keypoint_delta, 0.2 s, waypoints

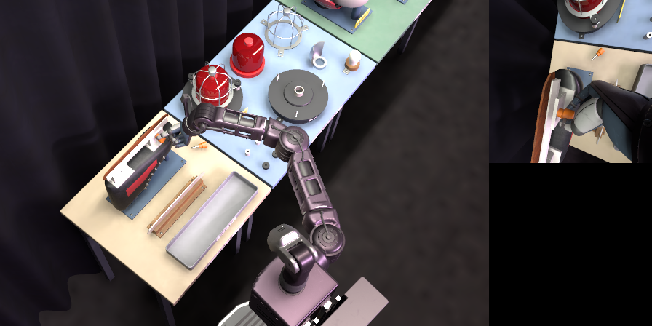R -187 1681 936, -91 35 -22, 26 90 34, 7, tips 13 25 104, 13 53 105, 6 36 59, -8 33 53, -18 33 48. Base. Camera 1922, 4 89 45, 100 -4 0

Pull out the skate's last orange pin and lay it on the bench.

R502500501502506500498494496t504530486i506471485m500500498r500500499l500500498 B500500500
